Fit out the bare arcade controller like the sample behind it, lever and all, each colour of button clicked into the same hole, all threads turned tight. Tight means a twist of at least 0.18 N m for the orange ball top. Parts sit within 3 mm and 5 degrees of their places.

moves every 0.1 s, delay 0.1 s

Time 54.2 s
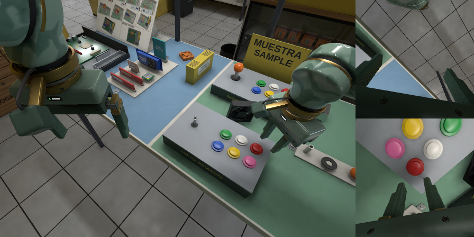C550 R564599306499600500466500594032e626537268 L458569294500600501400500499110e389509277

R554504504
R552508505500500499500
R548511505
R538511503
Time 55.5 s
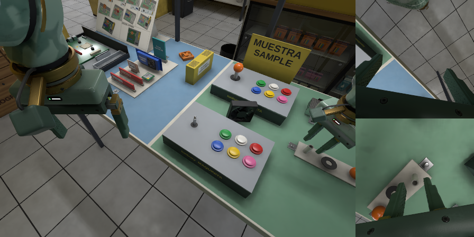C550 R594610309500600499466501594032e634540251 L458569294499600501400499499110e388509277

R500509499
hold
R500500500
R500500500501500500477
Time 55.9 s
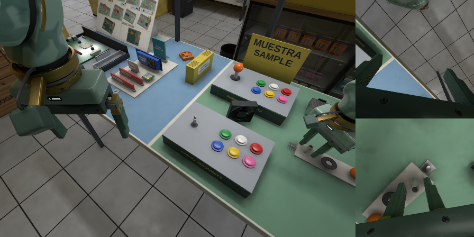C550 R594613309500600500466500594032e634541251 L458569294499600501400499499110e388509277

hold
R500499499500500500500
hold
R499497500
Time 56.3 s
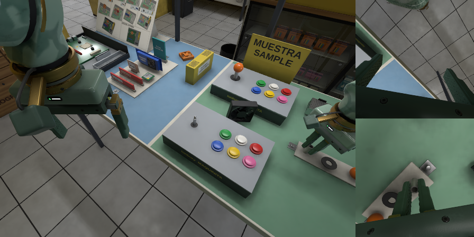C550 R594613309500600500466500594013e634541251 L458569294499600501400499499110e388509277

R499488500500500500496
R498476500
R488469501
R475467504
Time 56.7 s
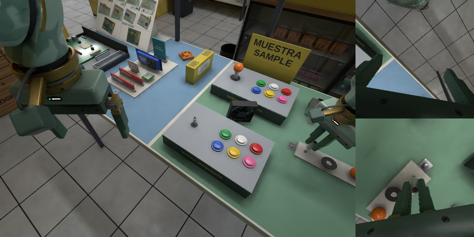C550 R591604309500600500466500594013e634539251 L458569294499600501400499499110e388509278

R461474507e488488530
R451482510
R447487511
R445490511
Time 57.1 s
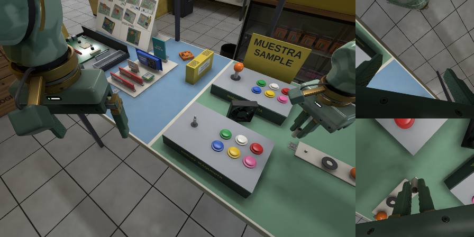C550 R572595313501600500466500594013e627534267 L458569294499600501400499499110e389508277

R445492510
R445492510
R445492510
R445492511
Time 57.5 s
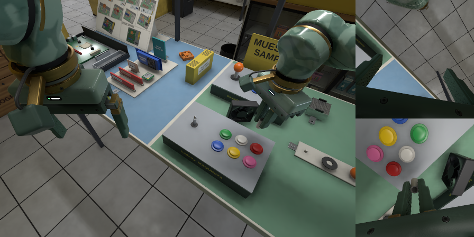C550 R548591318501600500466500594013e611532285 L458569294499600501400499499110e389508277

R446493511
R445493511
R446494510
R449496510
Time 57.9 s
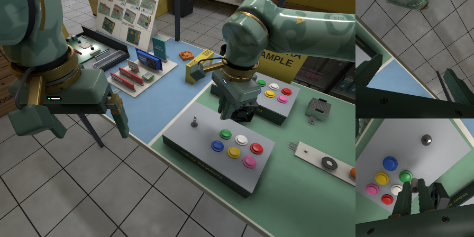C550 R524588322501600500466501594013e591531298 L458569294499600501400499499110e389508277

R461500508500500501500
R474504505
R488503502
R497501501
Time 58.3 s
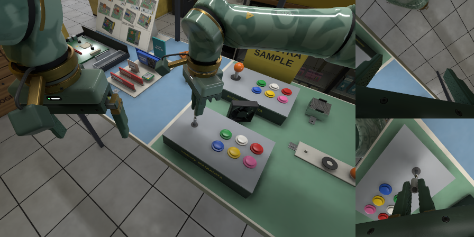C550 R511589325500600500466501594013e579531302 L458569294499600501400499499110e389508277

hold
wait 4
R501500499
hold
hold
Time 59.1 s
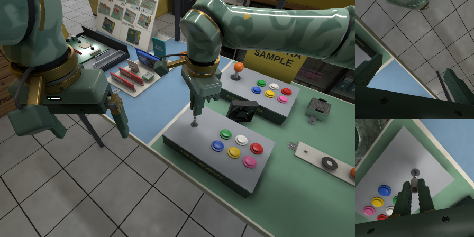C550 R511590325500600500466500594013e580532302 L458569294499600501400499499110e389508277

hold
R501502501
R501505502
R501508501
R501510500
